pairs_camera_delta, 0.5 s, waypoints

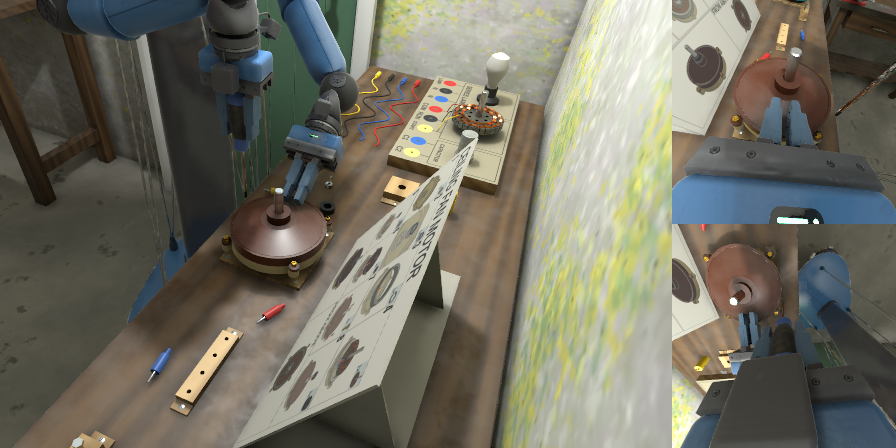R -151 -152 758, -8 76 65, -95 -25 18, 30. L -73 -50 835, -35 88 -31, -93 -29 23, 13. Base. Camera 1395, 8 -75 -65

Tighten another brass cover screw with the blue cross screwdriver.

R: position x=-21 y=+24 z=-29 rotation rx=+4.9 ry=-48.0 rz=-41.2 grip=-30 | L: position x=-2 y=+2 z=+4 rotation rx=+0.6 ry=+0.2 rz=+0.2 grip=+1 | base forward=+0 left=+0 turn_left=+0.0
